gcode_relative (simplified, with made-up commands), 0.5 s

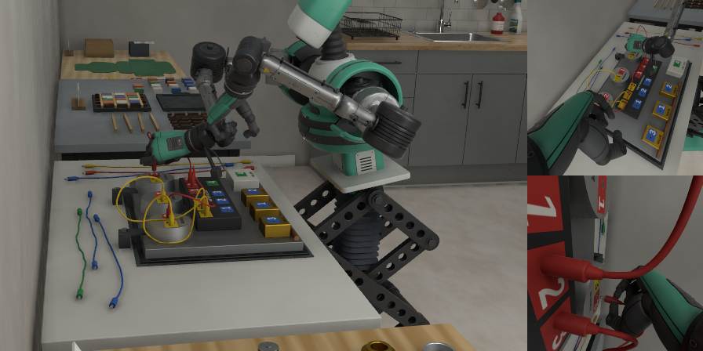R 535 -55 94, 31 -78 -54, 94 32 8, 1, tips 18 34 106, 19 56 108, 7 45 65, -10 43 57, -22 41 52. L 396 369 261, -42 -13 -90, -73 64 25, 12, tips 18 -28 106, 17 -66 108, 7 -43 74, -10 -41 66, -22 -39 60. Base. Camera 766 1971 680, -24 -93 -29, -97 24 4

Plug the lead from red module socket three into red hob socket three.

T1 G91 G1 X0.2 Y0.1 Z-9.2 A0.0 B0.0 C0.0 S0.4
T2 G91 G1 X0.0 Y0.0 Z0.0 A0.0 B0.0 C0.0 S11.7
